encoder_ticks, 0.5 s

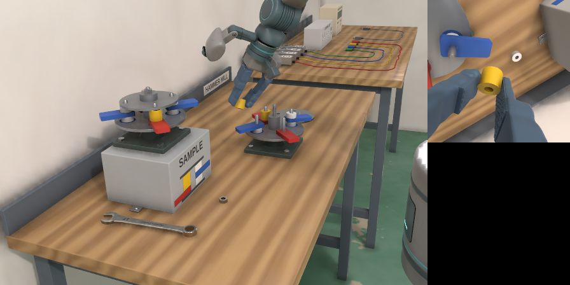R joints 15 26 114 35 16 3, 617 -119 148, 47 3 -88, 67 64 38, 25. Torso joints 179. Camera 175 982 530, 39 -84 -39, -91 -40 -4
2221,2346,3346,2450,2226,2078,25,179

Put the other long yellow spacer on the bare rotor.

2173,2236,3574,2689,1963,1604,13,180
